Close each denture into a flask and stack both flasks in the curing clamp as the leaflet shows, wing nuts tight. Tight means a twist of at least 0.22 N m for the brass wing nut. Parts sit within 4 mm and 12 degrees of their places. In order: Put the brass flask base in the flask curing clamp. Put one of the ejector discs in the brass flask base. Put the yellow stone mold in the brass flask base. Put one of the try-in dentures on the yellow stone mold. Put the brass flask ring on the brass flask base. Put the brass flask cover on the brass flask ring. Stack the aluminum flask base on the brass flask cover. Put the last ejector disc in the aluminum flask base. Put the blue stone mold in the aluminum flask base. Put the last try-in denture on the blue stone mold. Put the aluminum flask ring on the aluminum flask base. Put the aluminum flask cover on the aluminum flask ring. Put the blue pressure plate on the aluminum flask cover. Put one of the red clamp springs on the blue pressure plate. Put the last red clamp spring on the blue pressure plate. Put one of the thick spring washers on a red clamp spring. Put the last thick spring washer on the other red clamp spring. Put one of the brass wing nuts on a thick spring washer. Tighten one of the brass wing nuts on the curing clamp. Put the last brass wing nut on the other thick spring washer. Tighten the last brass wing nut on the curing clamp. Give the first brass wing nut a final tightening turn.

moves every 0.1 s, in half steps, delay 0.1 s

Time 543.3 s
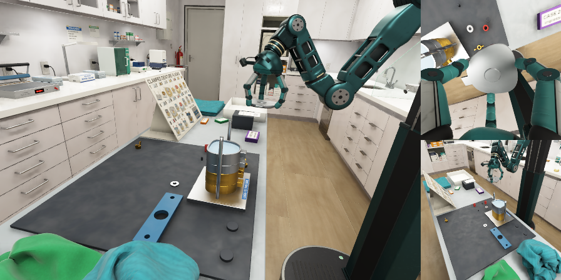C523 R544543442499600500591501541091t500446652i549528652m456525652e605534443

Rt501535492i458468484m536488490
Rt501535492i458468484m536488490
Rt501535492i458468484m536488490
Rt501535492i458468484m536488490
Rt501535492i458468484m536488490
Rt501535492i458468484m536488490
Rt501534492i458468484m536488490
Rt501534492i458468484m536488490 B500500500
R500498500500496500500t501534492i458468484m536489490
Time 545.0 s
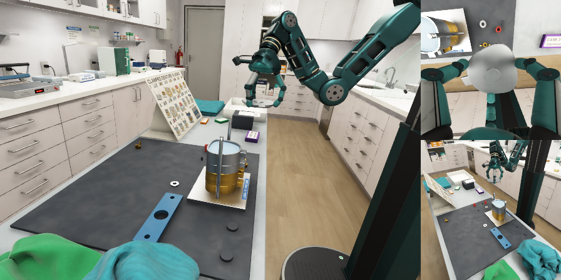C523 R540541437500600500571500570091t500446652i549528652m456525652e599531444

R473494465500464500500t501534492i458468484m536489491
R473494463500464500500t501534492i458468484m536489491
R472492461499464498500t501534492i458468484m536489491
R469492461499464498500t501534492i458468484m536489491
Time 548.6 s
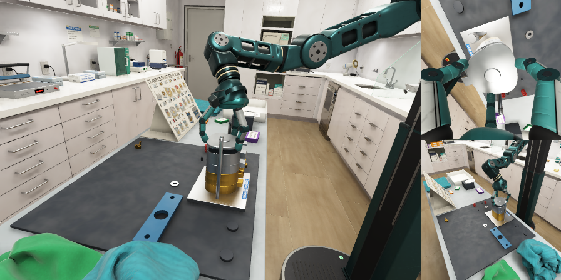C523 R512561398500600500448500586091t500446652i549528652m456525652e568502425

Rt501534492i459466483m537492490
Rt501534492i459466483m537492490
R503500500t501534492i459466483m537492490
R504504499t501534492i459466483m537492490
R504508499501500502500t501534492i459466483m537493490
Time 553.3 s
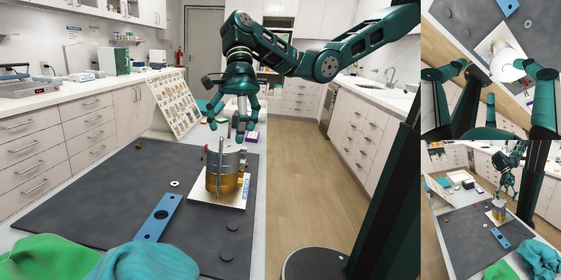C523 R515549385501600500493500600092t500444652i546527652m454527653e575511419

R502488460500536503500t500499500i504502500m496502500
R505488461501536502500i503502500
R505488461500536500500
R504490459500536500500
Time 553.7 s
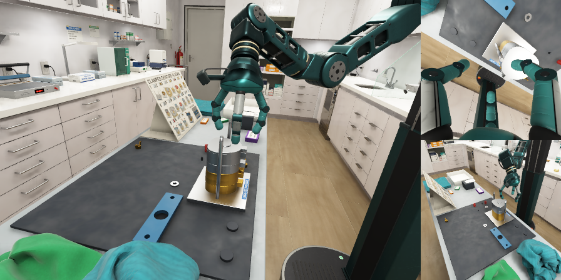C523 R516546377500600500520500598088t500447652i545526652m455526652e577513414

R502492460501536502500
R502492460501536502500
R502494460500536500500
R502496460500536500500
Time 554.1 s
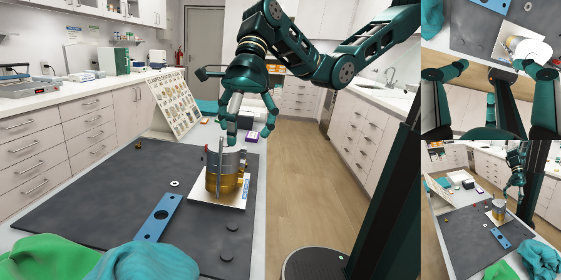C523 R516544368500600501545500589091t500446652i547527652m453527652e580513409

R503496465498530501500
R503496472498524501500
R502498480500518500500
R501500489500512500500
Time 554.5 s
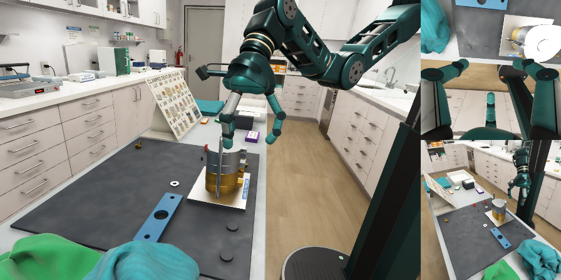C523 R517544361500600500564500577091t500446652i547527652m453527652e581512404

R501500494
hold
hold
hold
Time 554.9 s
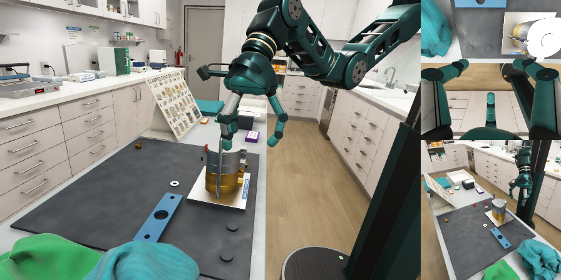C523 R517543359500600500568500573091t500446652i547527652m453527652e582511402

B504500500
B515500500
B530500500
B544500501
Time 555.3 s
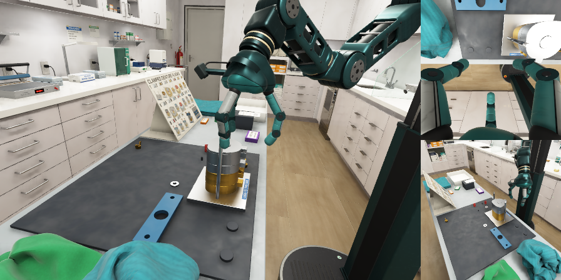C523 R515543359499600500568501573091t500446652i547527652m453527652e580512403

B553500501
B558500501
B558500501
B552500501
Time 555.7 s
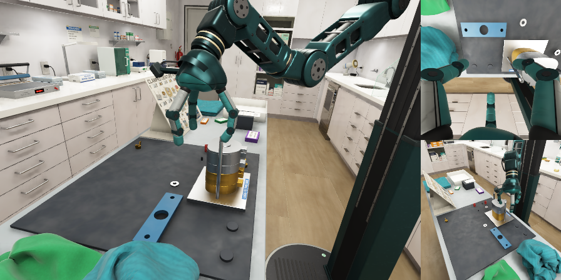C523 R490544363500600500568500573091t500446652i547527652m453527652e559512405

B541500500
B526500500
B511500500
hold
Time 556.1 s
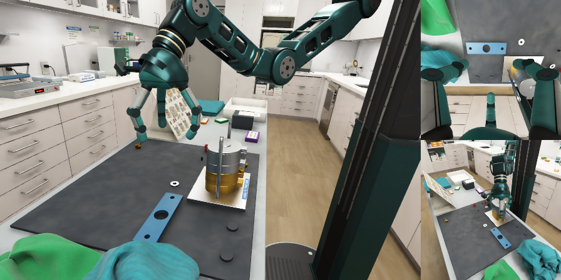C523 R475544364501600500568500573091t500446652i547527652m453527652e542511408

hold
hold
hold
hold
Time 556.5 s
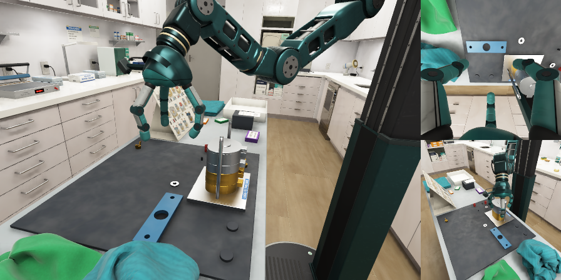C523 R477543364500600500568500574091t500446652i547527652m453527652e541511408

hold
hold
hold
R502508499
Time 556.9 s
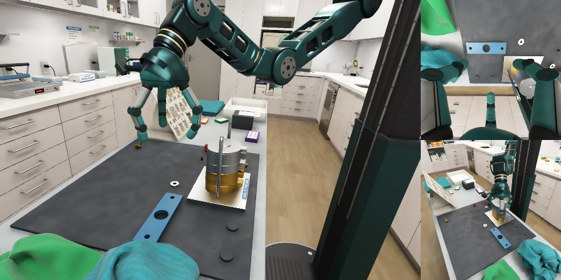C523 R476544364500600500568500573091t500446652i547527652m453527652e541512408

R493522498t500499500i501501500m499501500
R486544495
R483558491
R481570489
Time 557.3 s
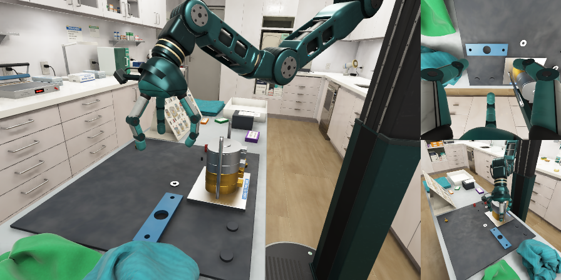C523 R475550364500600500568500573093t500445652i547527652m453527652e541512408

R482574486
R484566490
R487552493
R489536496
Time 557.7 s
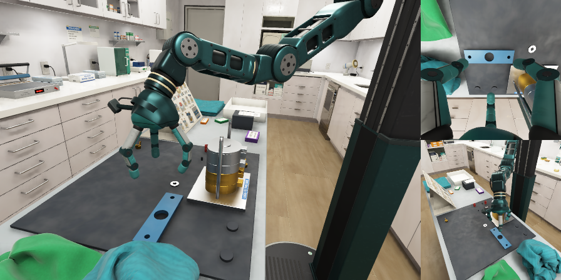C523 R471564361501600500568499573093t500445652i548528652m452528652e540510407

R493524498
R496510498
hold
hold
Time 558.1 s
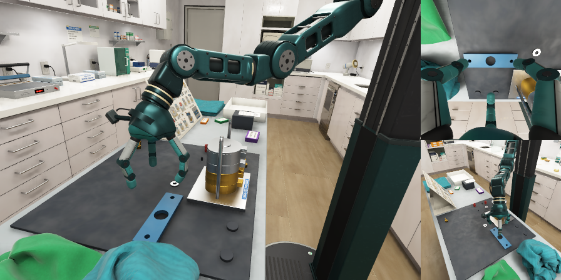C523 R470568361500600500568500573093t500445652i548528652m452528652e539508407

hold
R500502500
R500510500e500510500
R500524500e500526500
R500542500e500540500
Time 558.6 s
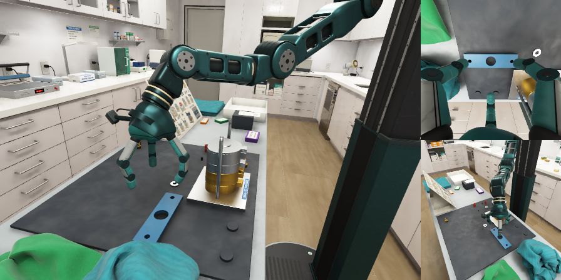C523 R470569361500600500568500573093t500445652i548528652m452528652e539508407

R500552500e500544500
R500552500e500544500
R500548500e500542500
R500542500e500542500
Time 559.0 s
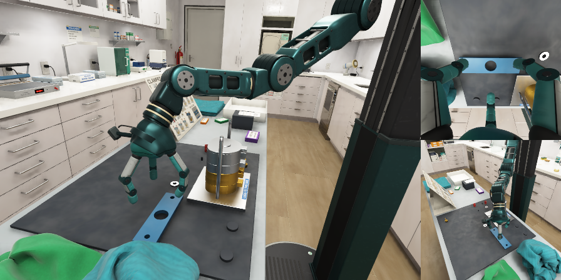C523 R470579361500600500568500573093t500445652i548528652m452528652e539517406

R500536500e500542500
R500526500e500542500
hold
hold
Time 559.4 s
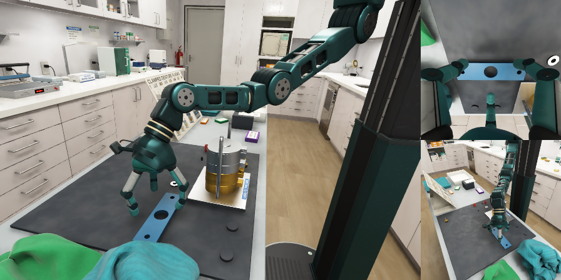C523 R470587361500600500568500573093t500445652i548528652m452528652e539526406

hold
hold
hold
R501510502
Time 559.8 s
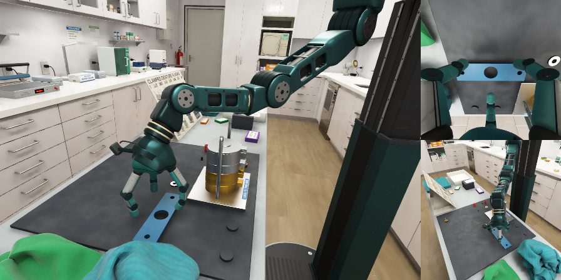C523 R470587361500600500568500573093t500445652i548528652m452528652e539527406

R503522500
R503532500
R502534499
R500532500
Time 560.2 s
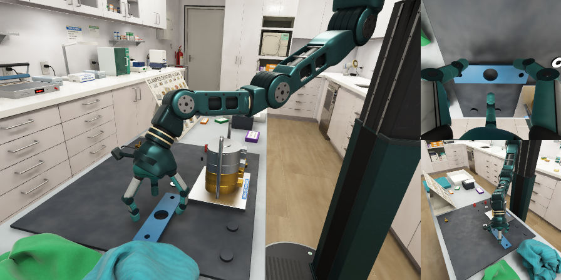C523 R470591361500600500568500573093t500445652i548528652m452528652e539527406

R500528500t500503500i497498500m503498500
R500518500t500509500i492496500m508496500
R500510500t500512500i489494500m511494500
Rt500512500i490494500m510494500
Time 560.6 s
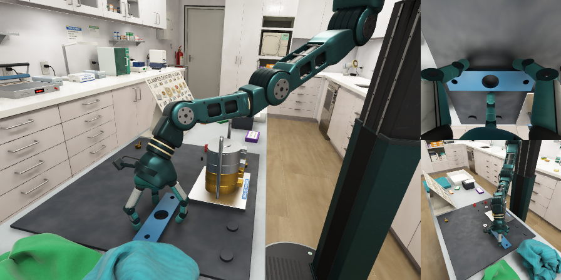C523 R470597361500600500568500573087t500448652i545526652m455526652e538525406

Rt500512500i490494500m510494500
Rt500506499i492496499m507496499
Rt500517495i478487492m522487492
Rt500528489i465480482m537479482
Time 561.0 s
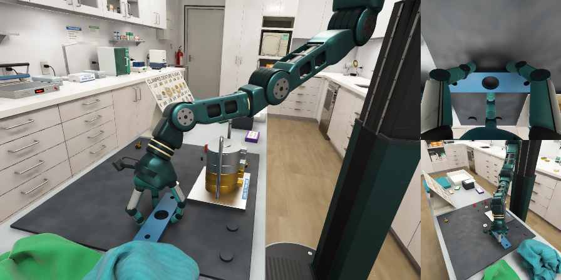C523 R470597361500600500568500573066t500460653i535520653m463521653e538524406

Rt500530488i463479480m540477479
Rt500524490i470482483
Rt500515493i478487488m542476480
Rt500508497i486492494m539477484
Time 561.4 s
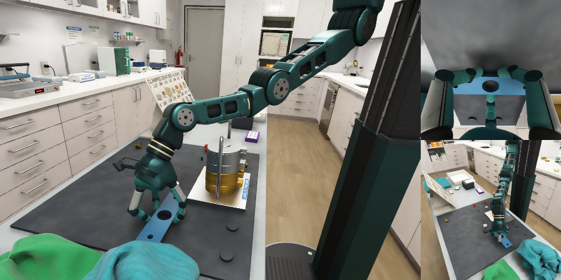C523 R470597361500600500568500573046t500476647i519511646m458524653e538525406

Rt500503499i490494496m536479487
Rt500501500i493496498m533481489
Rt500501500i494497498m530483490
Rt500499500i495497498m529484491
